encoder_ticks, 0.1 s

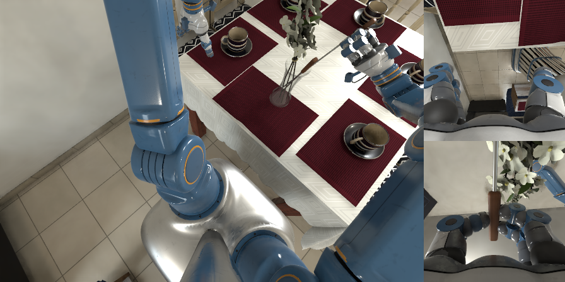R joints -13 68 -17 67 -74 -91 -32, 609 104 376, 6 95 29, -98 1 19, 11, tips 0 -18 107, 15 15 109, -15 16 109. L joints 28 23 -15 94 -12 51 55, 380 510 241, 0 0 -100, 0 -100 0, 115, tips 0 72 116, 15 -71 117, -15 -71 117. Torso joints 276. Camera 19 41 754, 25 26 -93, 73 -68 0
1896,2819,1858,2813,1209,1013,1681,11,0,-18,107,15,15,109,-15,16,109,2367,2311,1879,3115,1913,2629,2678,115,0,72,116,15,-71,117,-15,-71,117,276

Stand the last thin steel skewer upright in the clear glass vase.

1902,2855,1865,2810,1210,1011,1648,0,0,-11,103,15,9,105,-15,10,106,2368,2312,1879,3115,1913,2628,2678,115,0,72,116,15,-71,117,-15,-71,117,276
